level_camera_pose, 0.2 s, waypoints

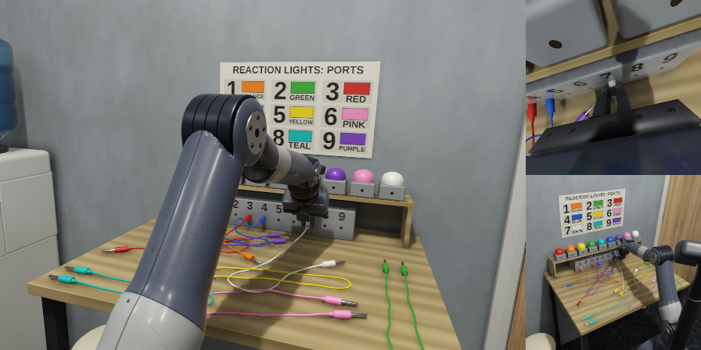R 134 309 901, 19 76 62, 96 0 -29, 13. Base. Camera 1175, 1 20 98, 100 -3 0
R533577475519576562596500471013 B500500500

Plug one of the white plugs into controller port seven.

R533577475519575564596500471000
